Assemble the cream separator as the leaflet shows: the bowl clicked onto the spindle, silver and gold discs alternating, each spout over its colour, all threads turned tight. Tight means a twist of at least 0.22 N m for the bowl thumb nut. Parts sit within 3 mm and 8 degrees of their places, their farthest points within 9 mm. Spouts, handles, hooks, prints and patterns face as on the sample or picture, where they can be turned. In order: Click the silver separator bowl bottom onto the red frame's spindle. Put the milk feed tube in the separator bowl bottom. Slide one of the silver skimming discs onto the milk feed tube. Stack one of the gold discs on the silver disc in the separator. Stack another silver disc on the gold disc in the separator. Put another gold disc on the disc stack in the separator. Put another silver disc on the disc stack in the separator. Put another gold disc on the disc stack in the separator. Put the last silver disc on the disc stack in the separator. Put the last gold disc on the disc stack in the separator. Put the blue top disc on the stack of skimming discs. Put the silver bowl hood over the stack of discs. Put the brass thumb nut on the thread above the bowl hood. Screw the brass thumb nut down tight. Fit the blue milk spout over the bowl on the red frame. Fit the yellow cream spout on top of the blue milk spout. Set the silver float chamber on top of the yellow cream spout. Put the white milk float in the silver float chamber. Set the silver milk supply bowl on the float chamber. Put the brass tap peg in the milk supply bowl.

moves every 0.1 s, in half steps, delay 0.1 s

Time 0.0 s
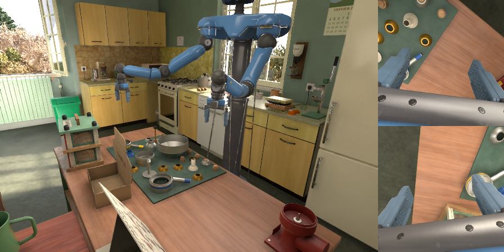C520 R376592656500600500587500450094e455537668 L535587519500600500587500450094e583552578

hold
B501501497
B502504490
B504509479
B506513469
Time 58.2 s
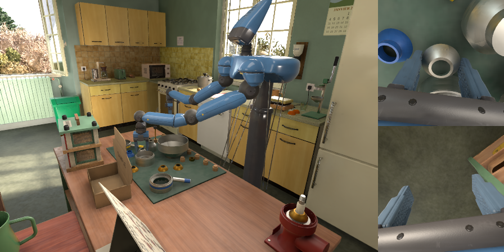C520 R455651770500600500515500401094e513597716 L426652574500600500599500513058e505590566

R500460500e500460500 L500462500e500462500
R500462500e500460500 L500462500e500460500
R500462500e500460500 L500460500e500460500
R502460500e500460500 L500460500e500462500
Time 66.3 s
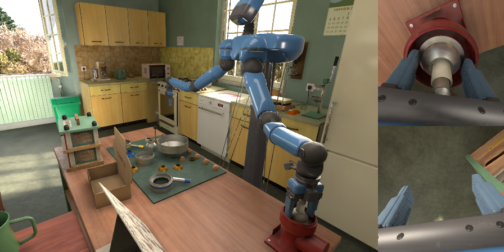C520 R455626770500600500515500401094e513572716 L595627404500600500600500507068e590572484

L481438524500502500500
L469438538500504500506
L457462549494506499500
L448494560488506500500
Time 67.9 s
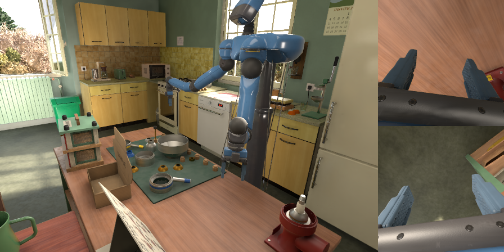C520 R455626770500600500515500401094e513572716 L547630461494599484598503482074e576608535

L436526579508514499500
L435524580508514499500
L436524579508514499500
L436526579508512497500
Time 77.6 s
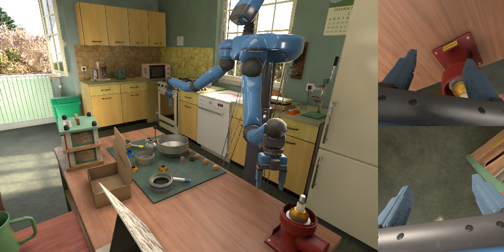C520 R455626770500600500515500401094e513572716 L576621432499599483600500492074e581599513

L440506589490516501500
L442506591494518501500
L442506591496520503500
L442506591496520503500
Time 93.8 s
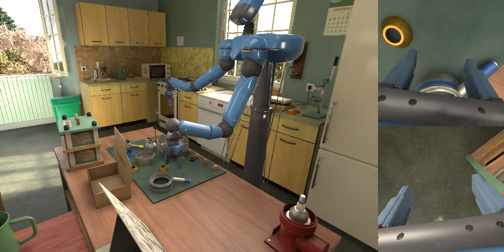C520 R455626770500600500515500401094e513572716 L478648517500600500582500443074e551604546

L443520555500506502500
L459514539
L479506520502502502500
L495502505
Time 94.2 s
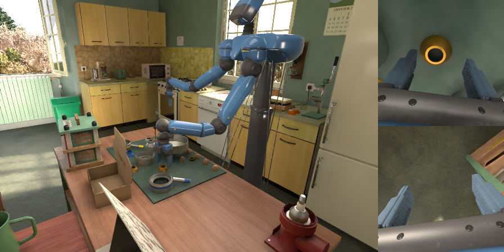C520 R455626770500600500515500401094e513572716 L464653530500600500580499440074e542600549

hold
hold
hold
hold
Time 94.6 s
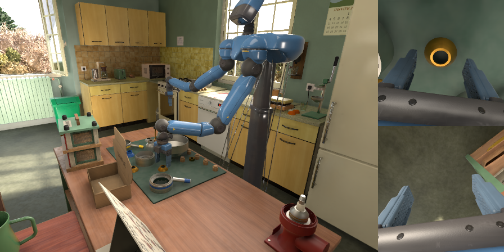C520 R455626770500600500515500401094e513572716 L464654530500600500580500439074e542600548

L500516500
L500534500
L500536498
L500530498
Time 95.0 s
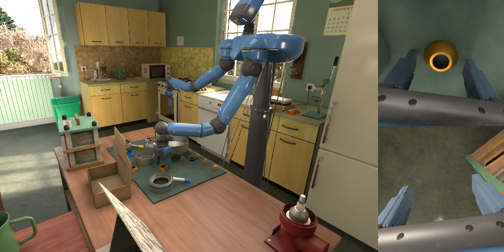C520 R455626770500600500515500401094e513572716 L464658530500600500580500439074e542600548

L500518500
hold
hold
L502500500500500500476
hold
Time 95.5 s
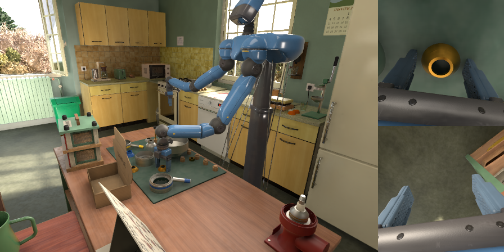C520 R455626770500600500515500401094e513572716 L464662530500600500580500439074e542600548

hold
hold
hold
hold
hold
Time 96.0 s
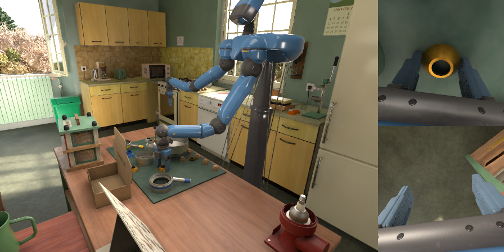C520 R455626770500600500515500401094e513572716 L464662530500600500580500439059e542600548

hold
L509480489
L523462477500498500500
L546460455500496500500
L566466438500494500500
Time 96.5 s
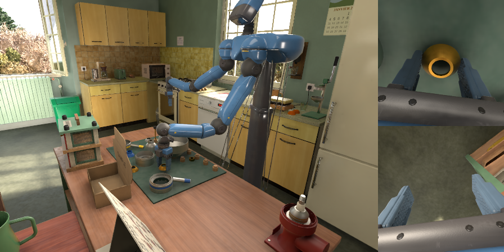C520 R455626770500600500515500401094e513572716 L468656526500600500580500440059e547602547

L573468431500492500500
L576470429500490498500
L576470427500490498500
L574470427498490498500
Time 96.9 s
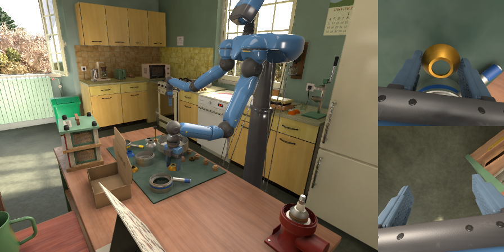C520 R455626770500600500515500401094e513572716 L482650513499600501583501445059e554605545

L574470427498490498500
L574470427498488500500
L576470427498488504500
L576468427495486505500
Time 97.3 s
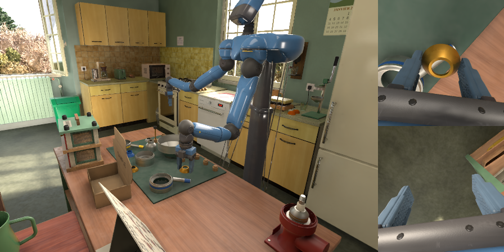C520 R455626770500600500515500401094e513572716 L499643497499600500588501452059e561607542

L572468424491486505500
L572470424489486507500
L574470425489484507500
L574468425489484505500
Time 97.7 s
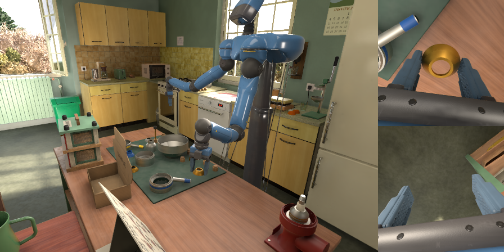C520 R455626770500600500515500401094e513572716 L515636480494600494592503461059e568607539

L572468424490484503500
L574468425492484503500
L574470425492484501500
L574470425492484501500
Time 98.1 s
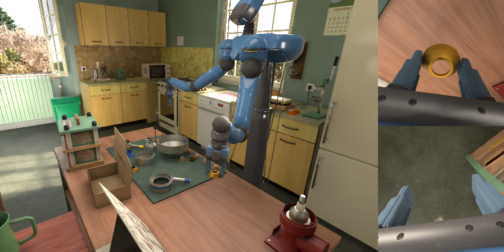C520 R455626770500600500515500401094e513572716 L534628461492599486597504474059e572606532

L576468425492484499500
L576468427494484499500
L574468427494486499500
L576468427496486498500
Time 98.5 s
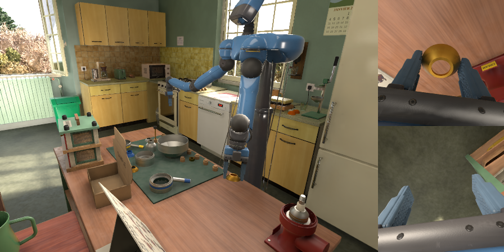C520 R455626770500600500515500401094e513572716 L551622445494598480599504486059e575603522

L576470427498486498500
L576470427498488498500
L576468429500490498500
L575468431504490497500
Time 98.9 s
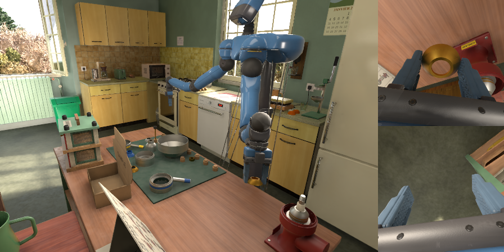C520 R455626770500600500515500401094e513572716 L566616430497598479600502495058e578598512

L575468431508490497500
L575470431512490498500
L571480436518492498500
L563488446524492499500
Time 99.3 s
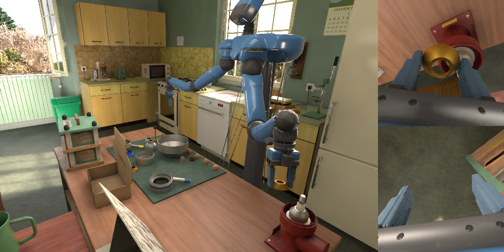C520 R455626770500600500515500401094e513571716 L585608413500599487600501503058e586581491

L552494456520494501500
L539498467510496499500
L518500482504498501500
L505500495
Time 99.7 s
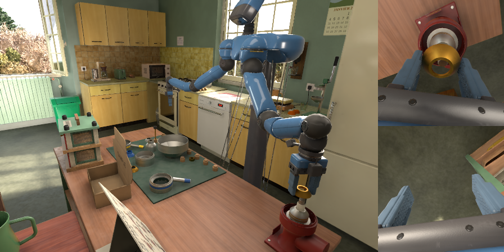C520 R455626770500600500515500401094e513571716 L596608404500600500600500507058e590568481

hold
hold
L498510500
L498524500
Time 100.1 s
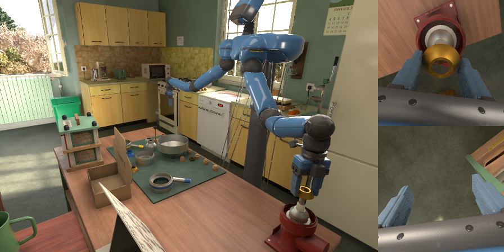C520 R455626770500600500515500401094e513572716 L596607404500600500600500507058e590568481

L500538500
L500548500
L500554500
L500554500
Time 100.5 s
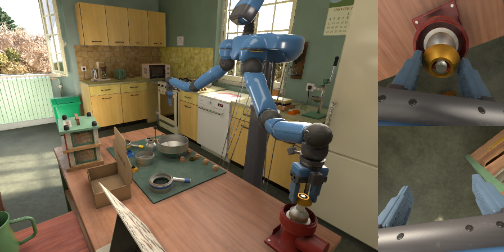C520 R455626770500600500515500401094e513572716 L595617404500600500600500507058e590570483

L500544500
L500530500500500500510
L500516500
hold
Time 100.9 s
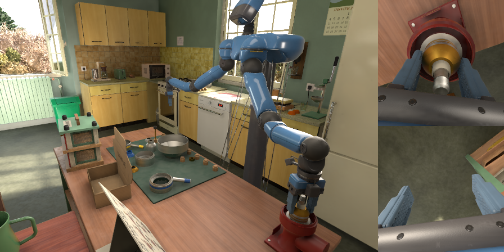C520 R455626770500600500515500401094e513572716 L595626404500600501600500507058e590571483

hold
hold
hold
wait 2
L495474509498502500500
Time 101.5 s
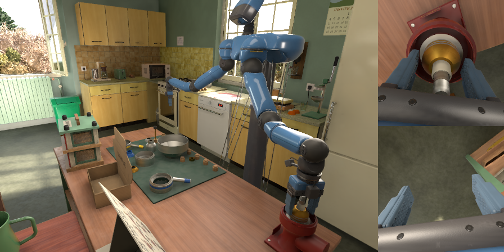C520 R455626770500600500515500401094e513572716 L595626404500600500600500507068e590571483

L485452522
L471450539500506500500
L459460553498508500506
L447486566488512498500
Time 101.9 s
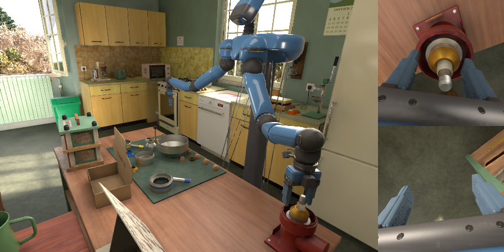C520 R455626770500600500515500401094e513572716 L592618409500600499600500505068e588576487

L440512575480514499500
L437522581482516502500
L435524584486518500500
L435526586490522501500
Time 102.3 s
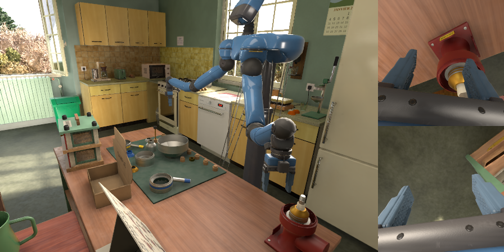C520 R455626770500600500515500401094e513572716 L579618424499599487600500495074e582593505

L435528584494524501500
L435528584496524501500
L435526584500526500500
L435526586502526500500
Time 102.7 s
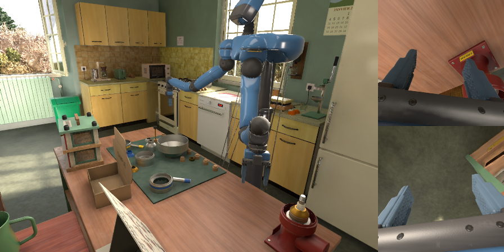C520 R455626770500600500515500401094e513572716 L565624444496598481597499477074e579604524

L435526586502524500500
L437526587504524501500
L437526587506522501500
L437526587506520499500
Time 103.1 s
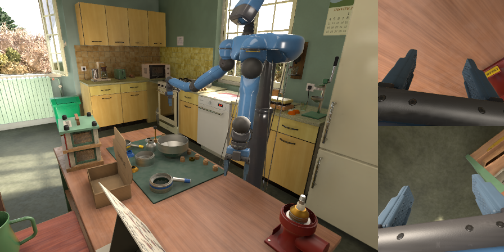C520 R455626770500600500515500401094e513572716 L548630465493598484590499457074e578609543

L437526587508520499500
L437526587508518499500
L439526585508514497500
L446520574506510497500
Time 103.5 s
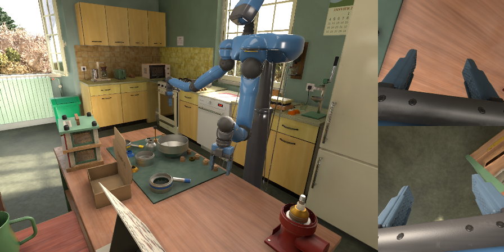C520 R455626770500600500515500401094e513572716 L534636485493599490583500445074e579611552

L456516557504508499500
L476510531
L493504509
L500500500
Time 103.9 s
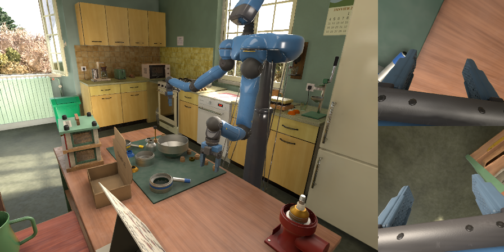C520 R455626770500600500515500401094e513572716 L527639495494600492581500441074e580611554

hold
hold
hold
B502497500
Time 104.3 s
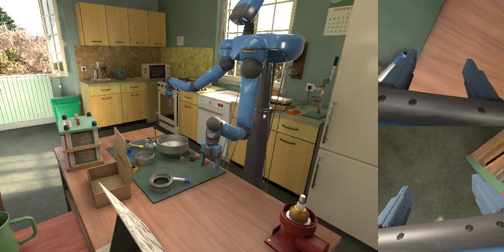C520 R455626770500600500515500401094e513572716 L527639495494600492581501441074e580611554

B507487500
B514474501
B520462501
B524454501
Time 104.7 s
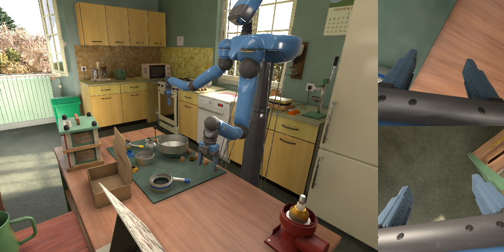C520 R448625778500600501515501401094e506572725 L521639503493600493581502441074e574611563

B527450501
B527451502
B524456502
B519464501
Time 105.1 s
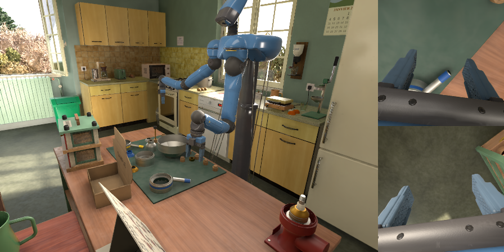C520 R433627797500600500515500401094e494572740 L507639522494599492581500441074e562611579

B514475501
B507488501
hold
hold
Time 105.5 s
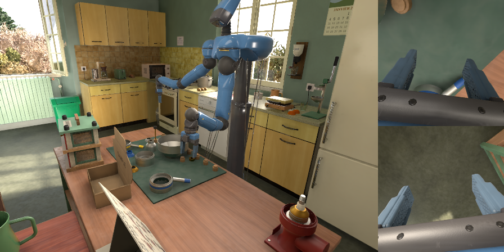C520 R426627805500600500515499401094e486571751 L500639531494599492581500442074e554611590

hold
hold
hold
hold
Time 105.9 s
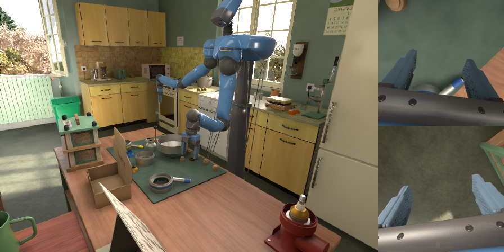C520 R427626804500600500515500401094e486572750 L502639529493600493581501442074e555611589

hold
hold
hold
L500498502
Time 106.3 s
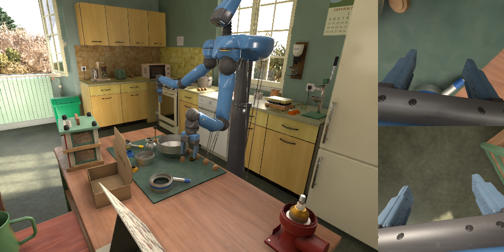C520 R427626805500600500515500401094e486572751 L501639530494600492581501442074e554611590

L488486517498502504500
L474472533493506505500
L459462551491508509500
L448458564492510513500
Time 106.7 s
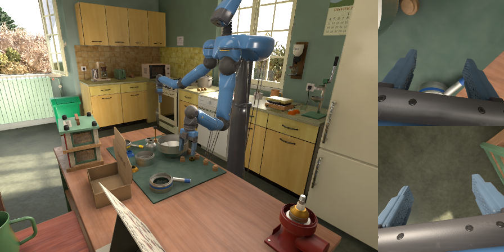C520 R427626804500600500515500401094e486572751 L496634537489599488579501439074e556611591

L442468573497514512500
L440482579499516506500
L437490583501516504500
L437492583501518504500
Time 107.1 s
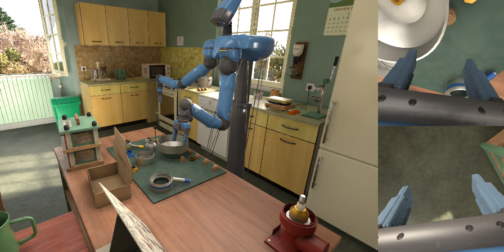C520 R427626804500600500515500401094e486572751 L482629554482598488571504430074e555611592

L437494585503522504500
L439492585503524504500
L439492585504524502500
L437494585504526501500
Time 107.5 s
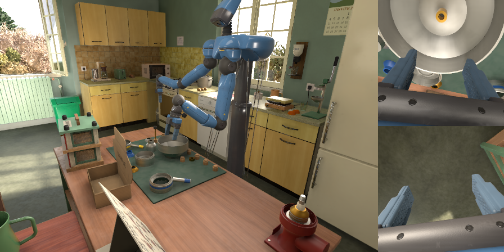C520 R427626804500600500515500401094e486572751 L470627570478597492560507420074e551611592

L437494585502526500500
L439492583502526500500
L439492583502526498500
L439492585502524498500
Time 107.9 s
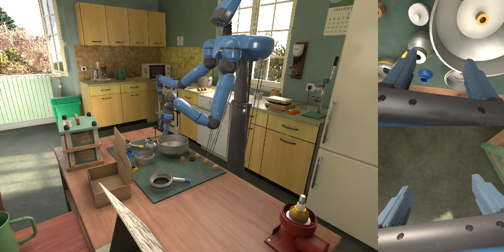C520 R427626804500600500515500401094e486572751 L456626589477597497543507410074e540609593

L441494585502522496500
L441494583503522494500
L441496583501520490500
L446502580500518486500
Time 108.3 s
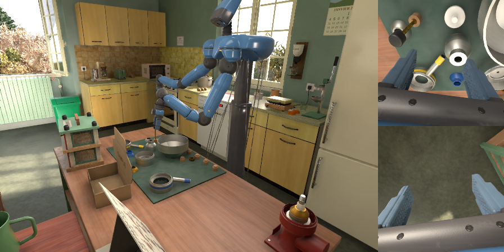C520 R427626804500600500515500401094e486572751 L443624608482598502528507404074e526605597

L457518567496514481500
L467538552497510477500
L470560543498508482500
L473578539499506490500
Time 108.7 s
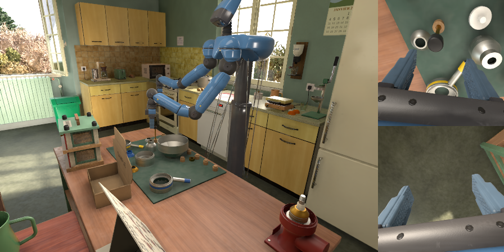C520 R427626805500600500515500401094e486572751 L434631622497600500519501402074e511597604

L473586537500506498500
L473584535500506500500
L478568529
L485548520500502502500
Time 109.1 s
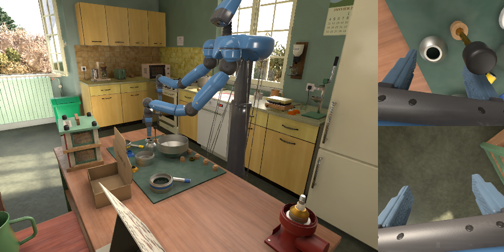C520 R427626804500600500515500401094e486572751 L428649630501600500514499401074e505592608

L493526509502502502500
L498506502
hold
hold
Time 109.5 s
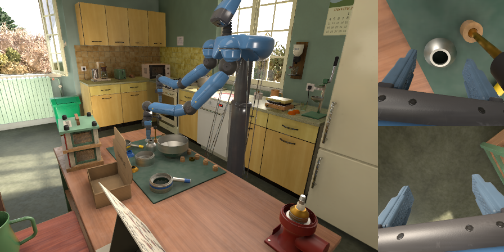C520 R427626804500600500515500401094e486572751 L426654632500600500513500401074e503591610

L500516500
L498534502
L498536502
L500530500
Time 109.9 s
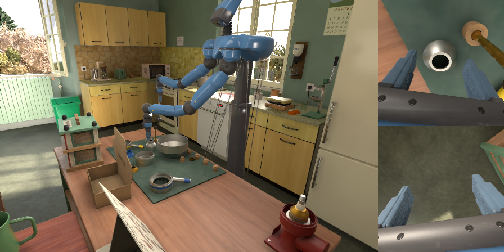C520 R427626804500600500515500401094e486572751 L426658633500600500513500401074e502590610

L502518500
hold
hold
L500500498500500500476
hold
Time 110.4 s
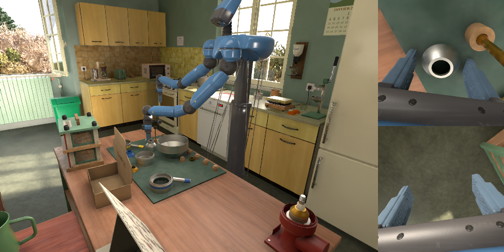C520 R427626804500600500515500401094e486572751 L426662633500600500513500401074e502589610

hold
hold
hold
hold
hold
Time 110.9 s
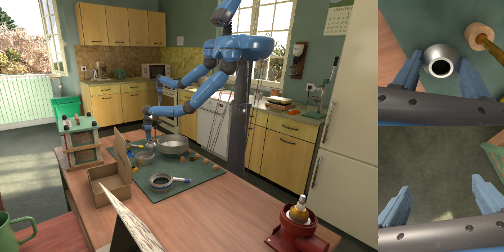C520 R427626804500600500515500401094e486572751 L426662632500600500513500401059e502589610

hold
L502474500
L502446498
L505422495
L507404491
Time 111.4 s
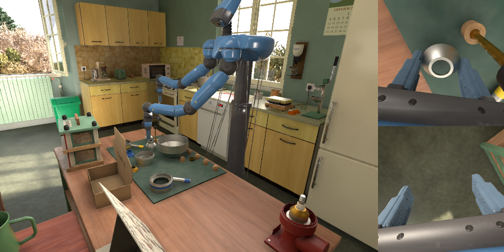C520 R427626804500600500515500401094e486572751 L426654632500600500513500401059e503591610

L507398491500498500500
L509402489
L514416482500498502500
L520436470499496506500
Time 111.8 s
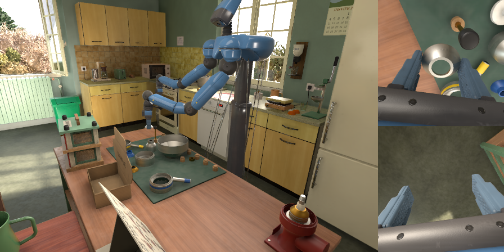C520 R427626804500600500515500401094e486571751 L429630629498600501515501401059e504592608

L533460448502492514500
L545478429505488521500
L555492418504484519500
L559498415500482514500
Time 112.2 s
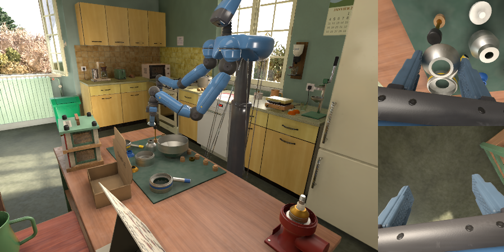C520 R427626804500600500515500401094e486571751 L438624615485599502523506403059e517601601

L559504415498482512500
L559508415499480508500
L559508415498476504500
L561508413498476504500
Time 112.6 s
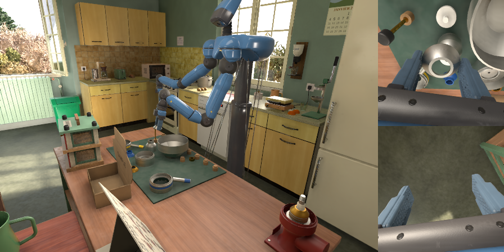C520 R427626804500600500515500401094e486571751 L450625598478598500535508407059e530607596

L561508413498476502500
L561508413498474500500
L561508415496474499500
L561508415496476499500
